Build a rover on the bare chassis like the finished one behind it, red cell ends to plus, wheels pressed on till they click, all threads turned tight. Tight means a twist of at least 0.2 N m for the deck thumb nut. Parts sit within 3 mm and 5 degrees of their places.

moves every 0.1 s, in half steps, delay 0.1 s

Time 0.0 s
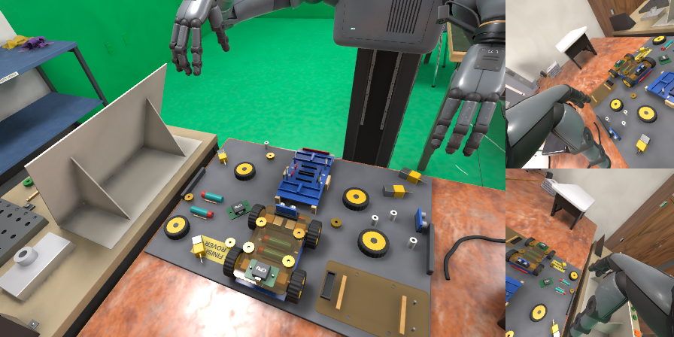C544 R468562400500600500446500416096t517487622i529606624m506607625r482607621e467564495 L579588355501600501553499585096t517513622i529394623m506393625r482393621e649607391

hold
R500506500 L500506500
R500518500e500518500 L500518500e500518500
R500526500e499530498 L500528500e497530497
R500526500e499528498 L500526500e497528497
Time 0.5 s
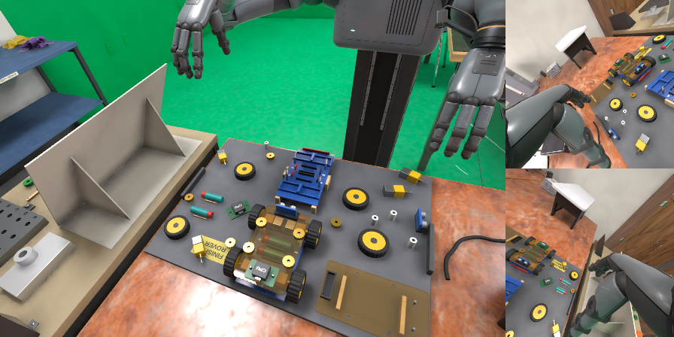C544 R468564401500600500446500416096t517487622i529606624m506607625r482607621e467566495 L579591355501600501553499585096t517513622i529394623m506393625r482393621e649609391

Re500514500 Le499514498
hold
hold
hold
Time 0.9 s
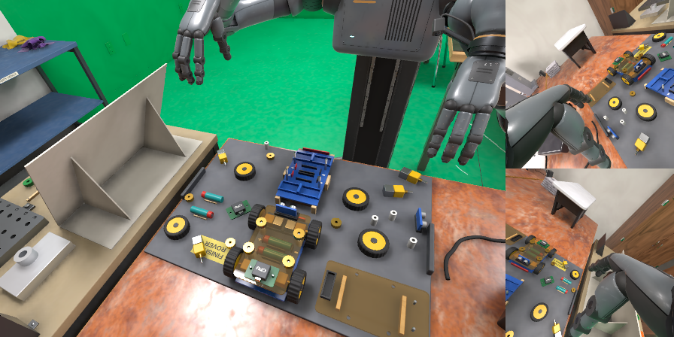C544 R468566400500600500446500416096t517487622i529606623m506607625r482607621e467570495 L579593355501600501553499585096t517513622i529394623m506393625r482393621e649613390

L500502500
hold
Lm500505500r500501500
Lm500529496r502518501
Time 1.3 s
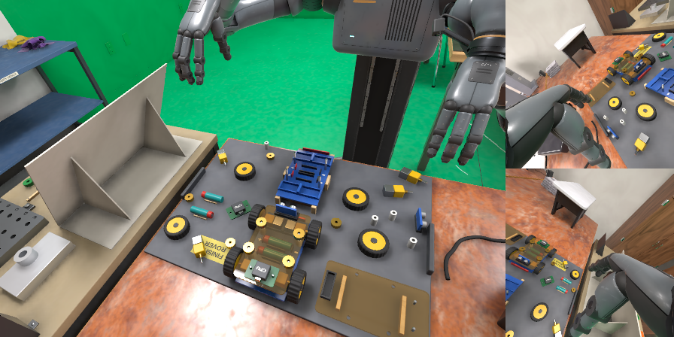C544 R468567400500600500446500416096t517487622i529606623m506607625r482607621e467570495 L579593355501600501553499585096t517513622i529394623m506393625r482393621e649613391

R500500500 Lm500553478r504547491
Li500501500m500554461r505563462
Lm500534456r503547446
hold
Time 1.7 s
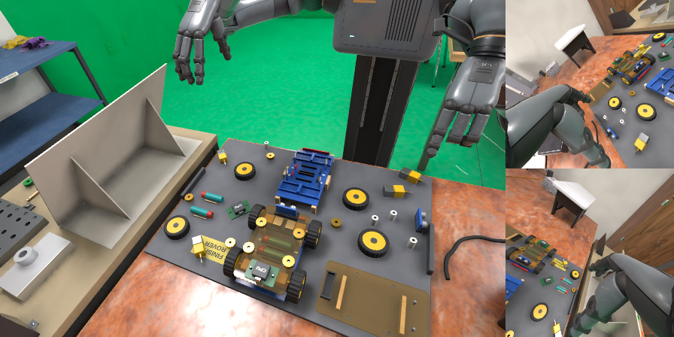C544 R468567400500600500446500416096t517487622i529606624m506607625r482607621e467570495 L579593355501600501553499585074t517513622i529395624m506450596r487451600e649613391

Lm500501488
Lm500500496
Lr500500498
Rm500495500r500499500 Lm500501499
Rm500471496r502482501
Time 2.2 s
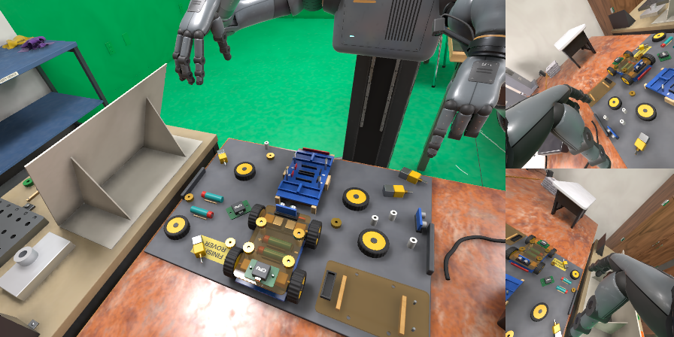C544 R468567400500600500446500416096t517487622i529606624m506607625r482607621e467570495 L579593355501600501553499585071t517513622i529395624m506455576r487460567e649613391

Rm500447478r504452490
Ri500499500m500446461r505437462
Rm500466456r503455450
Rr501481461
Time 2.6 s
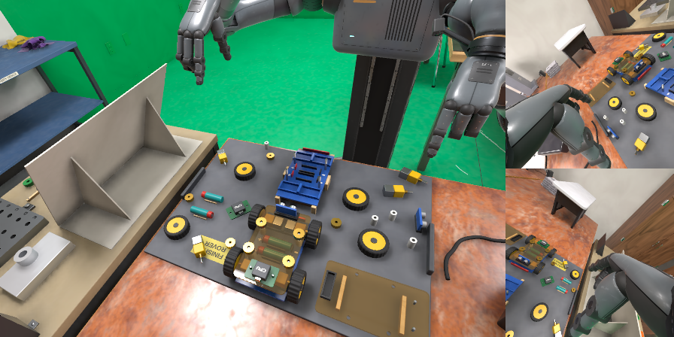C544 R468567400500600500446500416077t517487622i529606624m506556605r486560611e467570495 L579593355501600501553499585071t517513622i529395624m506456575r487460567e649613391

Rm500497487r500497479
Rm500499496r500499491
Rt500502501i499494502 Lt500498501i499506502
R499496496t500507502i499487502m500500499 L498500501500506500500t500493502i499513502
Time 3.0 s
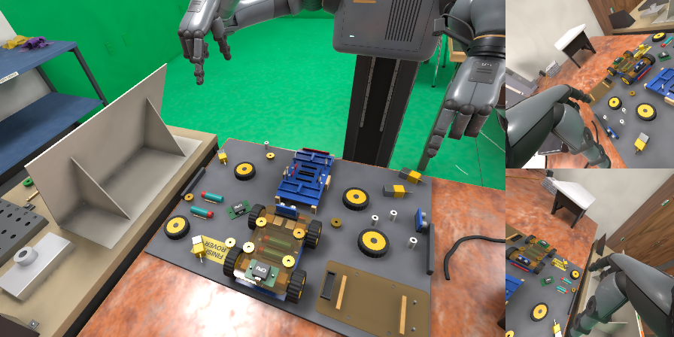C544 R468567400500600500446500416071t517487622i529605624m506544576r487540569e467570495 L579593355501600501553499585071t517513622i529395624m506456575r487460567e649613391

R497494487500504500500t500511502i498484501 L494502505500516500500t500489502i499516501e493508508
R490516465499510498500t500510501 L490518510500538500500t500490501e497522528
R481546441496518495500t500512500i499491499 L486538514498564501500t500488500i499509499e513526541
R475572425495528494500t500510500i499489500 L486548514498582501500t500490500i499511500e524520540
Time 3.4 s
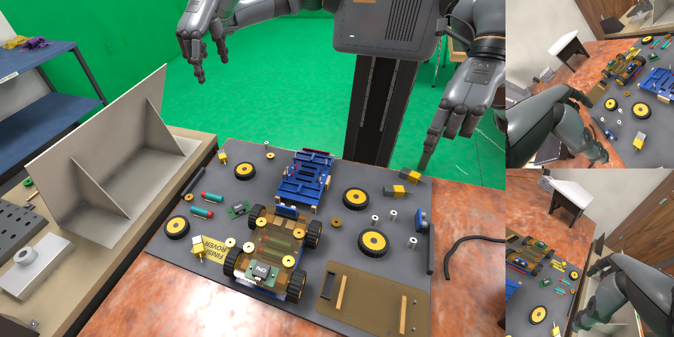C544 R466567397501600500443500418053t517497624i527589625m506544575r487540567e467569492 L578595356501600501565499576053t517503624i527411625m506456575r487460567e648615393

R474582416494536492500t500511500i499489500 L486550514500592503500t500489500i499511500e520512528
R472590414491542492500t500511500i500495500 L486548514500598503500t500489500i500505500e524496504
R474590416489546493500t500510500i500496500 L487546513501600502500t500490500i500504500e528478480
R474590416489548493500t500508499i499488498m500500499r500500499 L487544513501600502500t500492499i499511498m500500499r500500499e530460461
